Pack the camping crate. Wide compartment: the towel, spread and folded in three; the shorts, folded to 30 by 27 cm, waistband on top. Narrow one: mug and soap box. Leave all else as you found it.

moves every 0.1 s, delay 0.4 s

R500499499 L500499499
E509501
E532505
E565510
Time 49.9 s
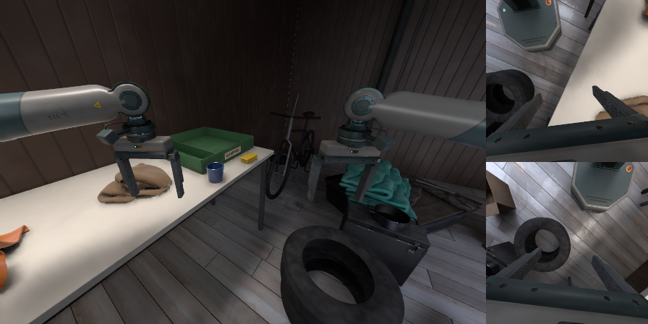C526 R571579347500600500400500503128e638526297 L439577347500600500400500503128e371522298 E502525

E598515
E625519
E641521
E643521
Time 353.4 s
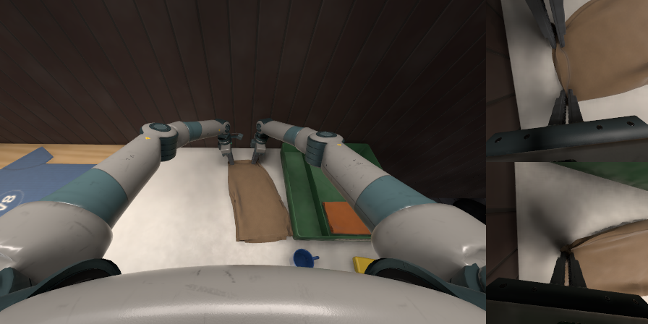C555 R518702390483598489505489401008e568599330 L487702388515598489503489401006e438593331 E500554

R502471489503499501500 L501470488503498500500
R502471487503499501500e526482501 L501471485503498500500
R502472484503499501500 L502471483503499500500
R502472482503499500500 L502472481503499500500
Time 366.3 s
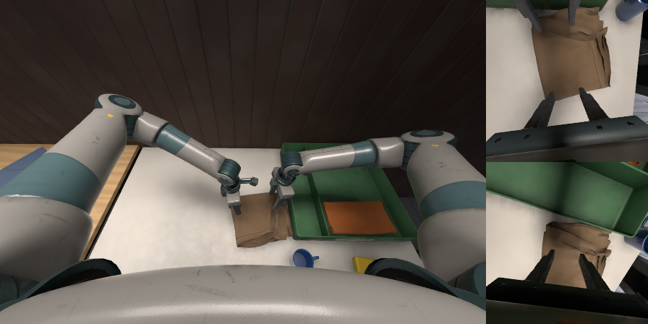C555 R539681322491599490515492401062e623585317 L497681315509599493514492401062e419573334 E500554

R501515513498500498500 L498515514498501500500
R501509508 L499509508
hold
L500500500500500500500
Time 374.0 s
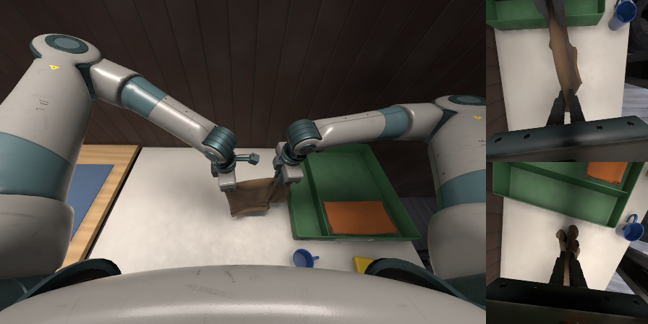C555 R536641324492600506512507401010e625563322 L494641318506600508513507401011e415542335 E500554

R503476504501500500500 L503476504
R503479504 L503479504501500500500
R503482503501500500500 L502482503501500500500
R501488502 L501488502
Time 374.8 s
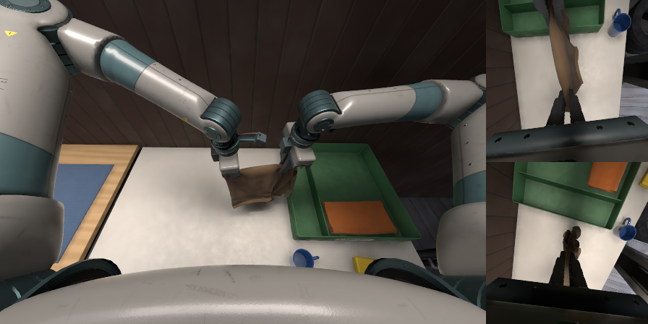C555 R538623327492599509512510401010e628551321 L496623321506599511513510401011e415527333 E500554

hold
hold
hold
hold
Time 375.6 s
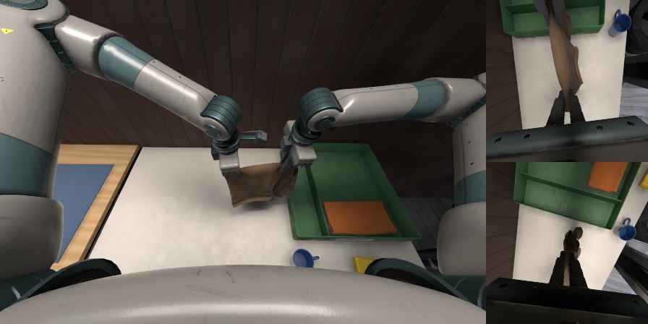C555 R538623328492599509512510401010e628551321 L496623321506599511513510401011e415526333 E500554

hold
hold
hold
hold
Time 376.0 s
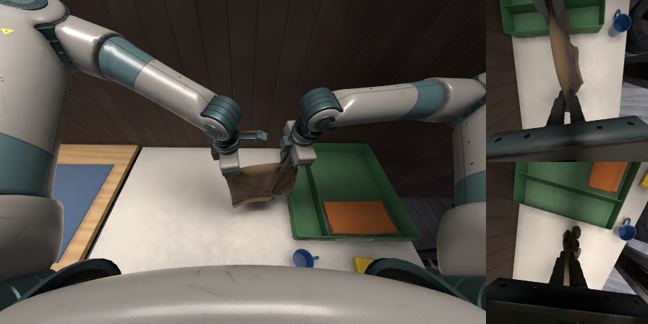C555 R538623328492599509512510401010e628551321 L496623321506599511513510401011e415526333 E500554

hold
hold
R504495500 L504496499500499500500
R509492501501499500500 L509493499
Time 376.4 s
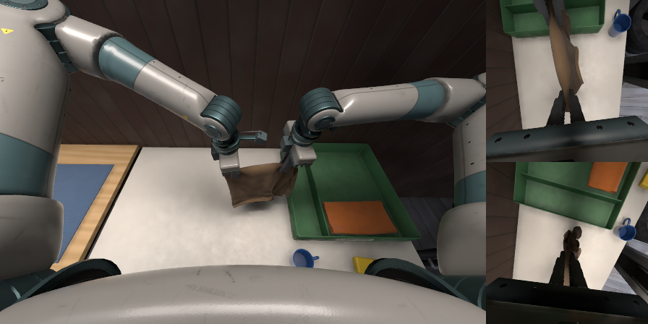C555 R538623328492599509512510401010e628551321 L496623321506599511513510401011e415526333 E500554

R515489502501498500500 L515489499501498500500
R519488502 L520488499501498500500
R522487503500497500500e520489482 L523487498501497500500
R525488503500497500500 L525488498500497500500
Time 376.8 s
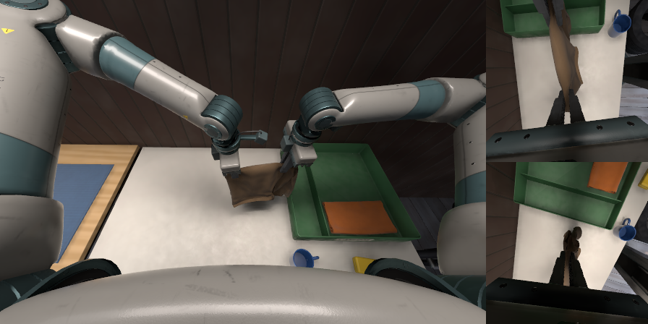C555 R539622328492599509512510401010e629550320 L497622321506599511513510401011e416526333 E500554

R526490504500496499500 L527490499500496500500
R527493504500496499500 L528493499500496500500e531495503
R527495505500496499500 L529495500500496500500
R528496505500497500500 L529496499500497499500
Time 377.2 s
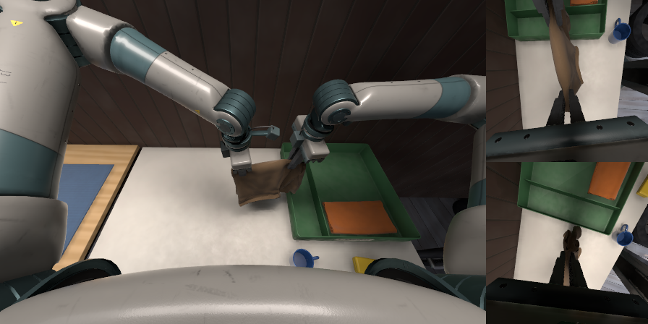C555 R545619329491599510515511402010e635548315 L503619321505599512516511402011e422523334 E500554

R528496504500497500500 L529497499500497499500
R528497504500496500500 L529497499500496499500
R528497504500496499500 L529497499500496500500
R528497505500496499500 L530497499500496500500
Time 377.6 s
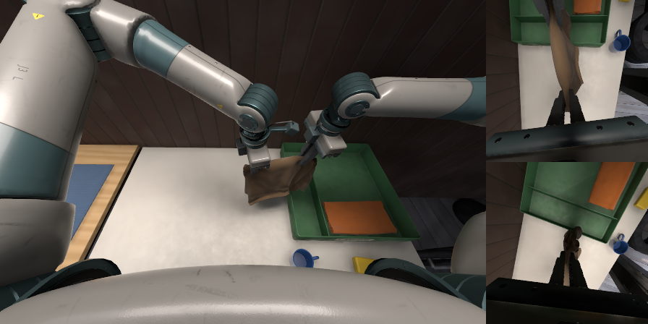C555 R554617331491599509519511402010e643546307 L512617322504599512520511403011e433521335 E500554

R529497505500497499500 L530498499501496500500
R528498505500497500500 L529498499501496499500
R527498504501497500500 L527498499501497499500
R524498504501497500500 L525498499500497499500
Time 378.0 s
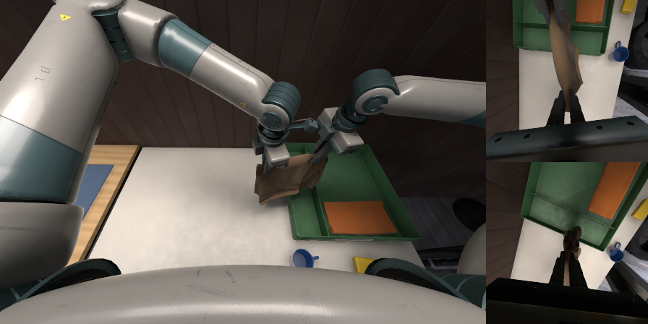C555 R565616333490599508524510404010e650547299 L524616322504599511525510404011e443522336 E500554

R520498503501497499500 L521499499e523501497
R516498502500497499500 L517499499500498500500
R510499501 L510498499
L504498499
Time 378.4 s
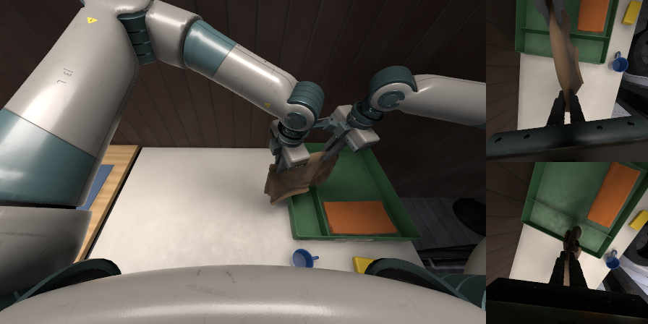C555 R574616335490599508527510404010e655547290 L533616322503599512529511405010e453523336 E500554

hold
hold
hold
hold
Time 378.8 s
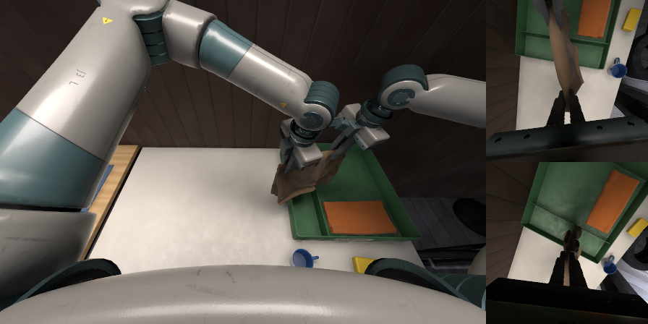C555 R581616337490599508531511405010e658548285 L540615323503599512531511406010e459522335 E500554

R499498498
hold
hold
hold
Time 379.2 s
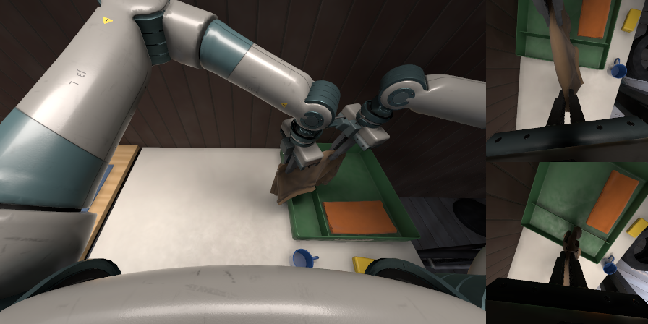C555 R581616337490599508531511405010e658548285 L540615323503599512531511406010e460522335 E500554

R498498499
hold
R499498499
hold
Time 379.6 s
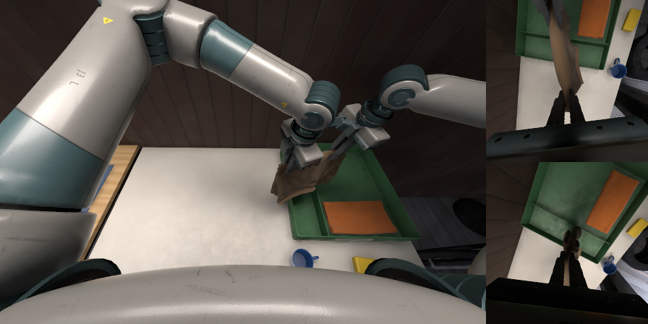C555 R581615337490599508531511405010e658548285 L540615323503599512531511406010e460522335 E500554

B504496495
B512487483
B521476469
B529467458
B535459449
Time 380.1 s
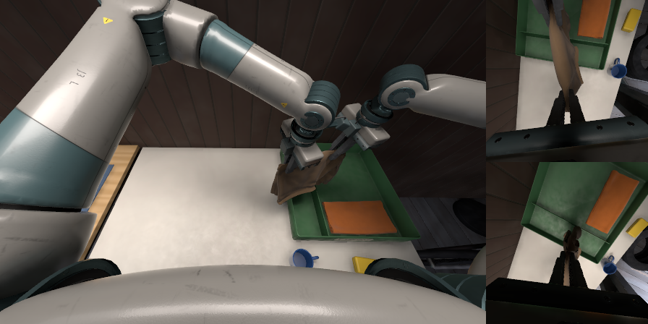C555 R581615337490599508531511405010e658548285 L540615323503599512531511406010e460522335 E500554

B539454443
B540453441
B538455443
B534460449
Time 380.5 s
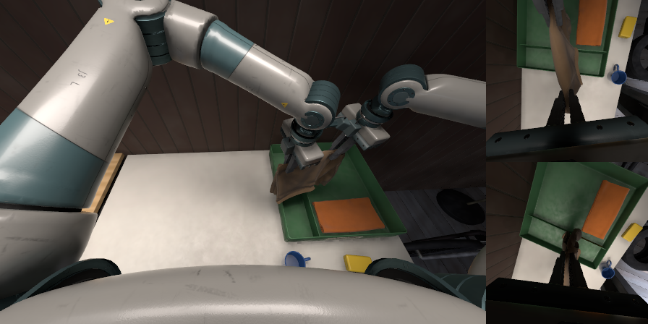C555 R582615338491599508531511406010e660548287 L542615324504599512531511406010e462523336 E500554

B528468459
B520477470
B510488484
hold
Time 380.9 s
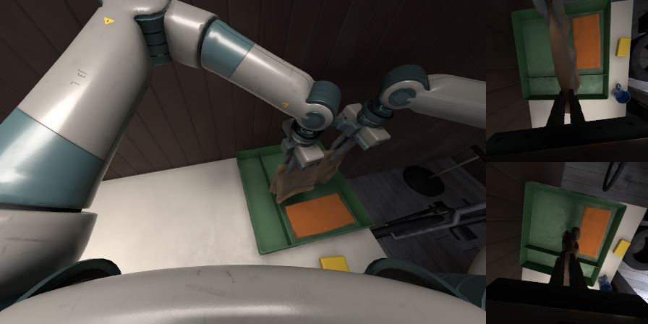C555 R581616336490599508531510405010e658548284 L541616322503599512531510406011e460522334 E500554

hold
hold
L501500500
hold
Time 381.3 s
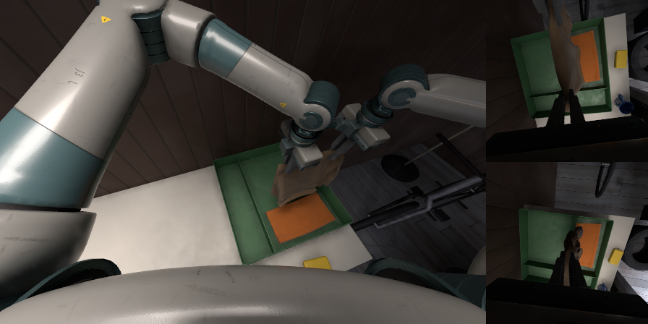C555 R579616336490599508531511406010e656548284 L539616322503599512531511406011e457522334 E500554

hold
hold
hold
hold
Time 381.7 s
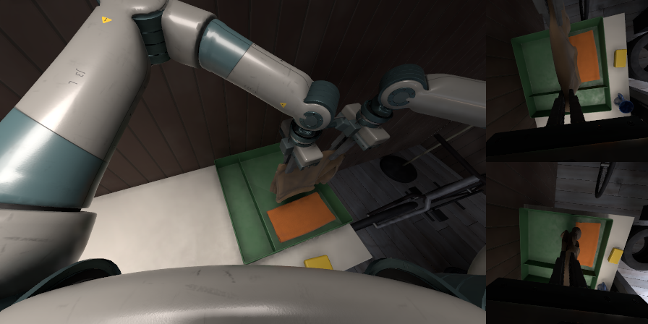C555 R581615337491599508531511406010e659548286 L540615323504599512531511406011e461522336 E500554

hold
hold
hold
hold
